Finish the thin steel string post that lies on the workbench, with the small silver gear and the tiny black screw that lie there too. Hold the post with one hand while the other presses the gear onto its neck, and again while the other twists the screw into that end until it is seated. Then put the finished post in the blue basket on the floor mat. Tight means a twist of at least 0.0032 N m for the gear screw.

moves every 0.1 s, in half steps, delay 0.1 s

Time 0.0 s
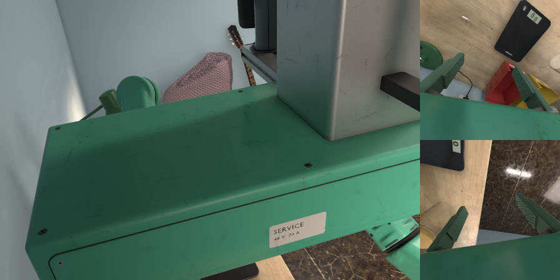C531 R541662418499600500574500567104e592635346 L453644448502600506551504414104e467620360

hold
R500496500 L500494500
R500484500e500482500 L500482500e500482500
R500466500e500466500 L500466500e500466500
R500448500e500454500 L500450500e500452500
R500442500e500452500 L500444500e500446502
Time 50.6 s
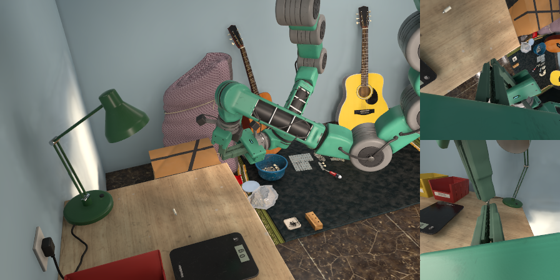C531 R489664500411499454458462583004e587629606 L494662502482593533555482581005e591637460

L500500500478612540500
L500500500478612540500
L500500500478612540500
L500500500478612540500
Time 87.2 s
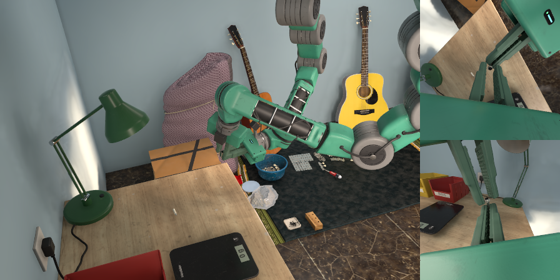C531 R489664500411499454458462582004e587629606 L494663502482593533585532459014e592636460

L500500500522388460500
L500498500522388460500
L500500500522388460500
L500500500522388460500
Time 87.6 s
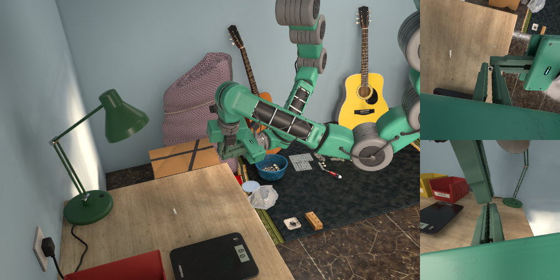C531 R489664500411499454458462583004e587629606 L494663502482593533593506535010e592637460

L500502500522388460500
L500500500522386460500
L500500500522388460500
L500498500522388460500
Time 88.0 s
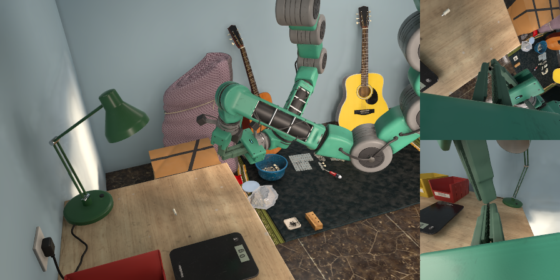C531 R489664500411499454458462583004e587629606 L494663502482593533541477588010e591638460

L500500500522388460500
L500500500523386458500
L500500500522388460500
L500500500522388460500
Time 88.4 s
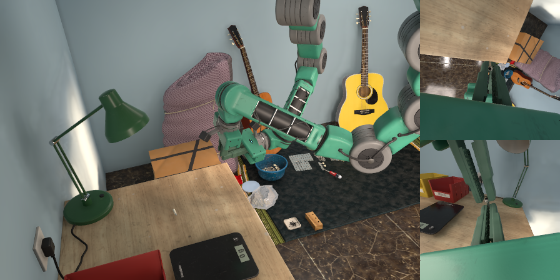C531 R489664500411499454458462583004e587629606 L494663502482593533462462584010e591638460

L500502500522388460500
L500500500522388460500
L500500500522388460500
L500498500523388458500
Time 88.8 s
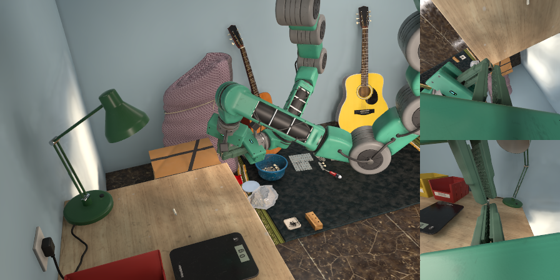C531 R489664500411499454458462583004e587629606 L494663502481593533408472526010e591639460

L500500500523388458500
L498500500522388460500
L500502500522386460500
L502500502522388460500
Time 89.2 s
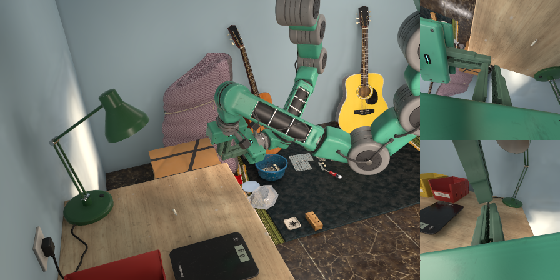C531 R489664500411499454458462583004e587629606 L494663502482593533413501451010e590640460

L500500502522388460500
L500500500522388460500
L500500500522388460500
L500500500517410468500
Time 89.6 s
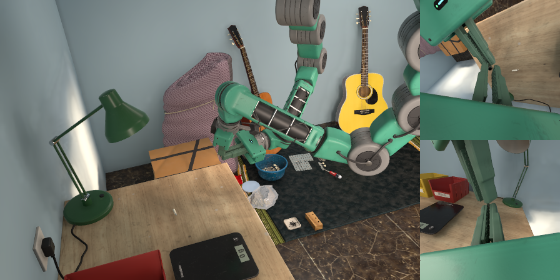C531 R489664500411499454458462583004e587629606 L494663502481593533474528407010e590640460

L500500500510452483500
L500498500503484494500
hold
L500500500
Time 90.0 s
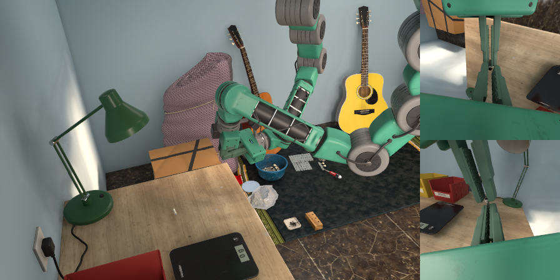C531 R489663500411499454458463583004e587629606 L494663502482593533518536409010e590641460

L500502500500502500490
hold
L500500500
hold
